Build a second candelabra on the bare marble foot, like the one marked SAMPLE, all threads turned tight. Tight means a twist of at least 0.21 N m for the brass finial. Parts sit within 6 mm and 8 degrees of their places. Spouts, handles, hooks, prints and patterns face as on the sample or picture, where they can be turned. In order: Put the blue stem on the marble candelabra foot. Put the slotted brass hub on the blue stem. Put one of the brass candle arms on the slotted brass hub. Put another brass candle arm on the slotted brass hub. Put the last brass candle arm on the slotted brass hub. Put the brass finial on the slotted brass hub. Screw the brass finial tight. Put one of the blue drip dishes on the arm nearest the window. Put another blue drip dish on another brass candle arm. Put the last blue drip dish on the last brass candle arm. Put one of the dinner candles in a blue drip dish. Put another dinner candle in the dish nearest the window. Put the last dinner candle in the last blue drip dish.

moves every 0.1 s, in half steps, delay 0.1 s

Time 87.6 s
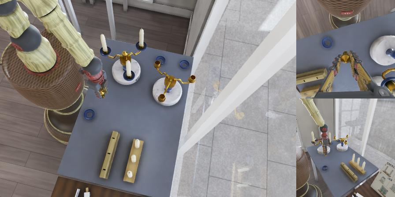C567 R457780378499600501541499591028e407623402

R595440504502470500500
R597444505502468500500
R598448509500468500500
R600450511500468500500
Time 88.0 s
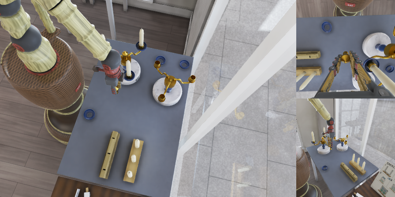C567 R477769378498600502520498598028e412622404

R601454514500470498500
R603458516502468498500
R602462518500468498500
R604466520500468498500
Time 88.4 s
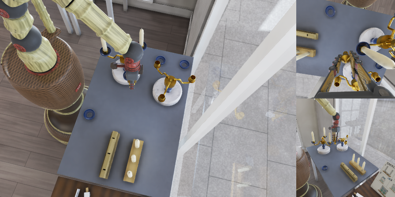C567 R498760381496600502497498600028e421625404

R603472524500468498500
R605476527500468498500
R604482531498468498500
R603488535499468496500
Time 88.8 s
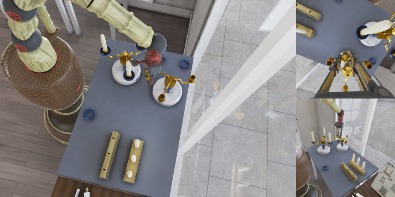C567 R519755386496600501475498597028e434631405

R601496536499468496500
R597504537501468494500
R581516532501470494500
R562522526501474494500
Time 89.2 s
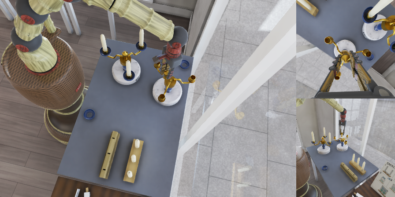C567 R541754394497600500453499588028e447640408

R537520518501480496500
R518514512501488496500
R505506505501494496500
hold
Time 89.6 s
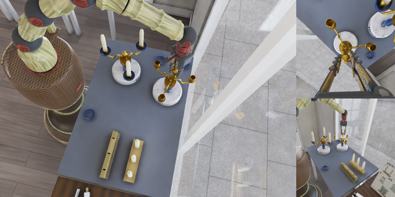C567 R551759399499600500441500581028e454646409

hold
hold
hold
hold
